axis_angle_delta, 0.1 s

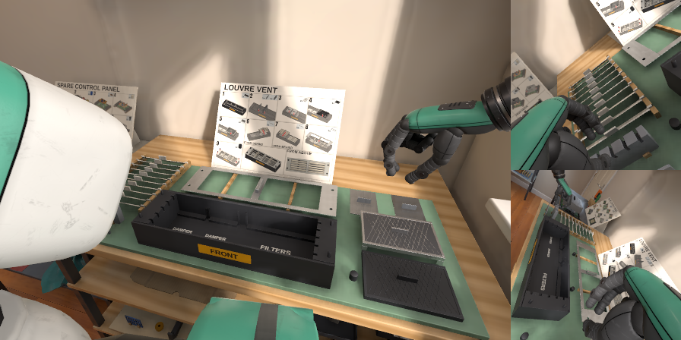R 427 -400 264, 11 16 -98, 53 83 19, 13, tips 15 33 124, 24 61 125, 6 61 125, -10 40 66, -21 39 59. L 516 272 105, 7 -2 -100, -99 14 -7, 26, tips 15 -27 124, 24 -67 125, 6 -68 125, -10 -40 66, -22 -39 60. Base. Camera 24 -216 499, 84 12 -52, 14 -99 -1

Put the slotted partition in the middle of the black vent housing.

right position: 0.0 0.0 0.0; rotation: 0.01 0.52 -0.86 0.1; gripper: 1.4; thumb: 0.0 0.0 0.0; index: 0.0 0.0 0.0; middle: 0.0 0.1 0.0; ring: 0.0 0.1 0.0; little: 0.0 0.0 0.0
left position: 0.0 -0.1 0.0; rotation: 0.20 -0.27 0.94 0.1; gripper: 2.7; thumb: 0.0 0.1 0.0; index: 0.0 -0.1 0.0; middle: 0.0 0.0 0.0; ring: 0.0 0.0 0.0; little: 0.0 0.0 0.0
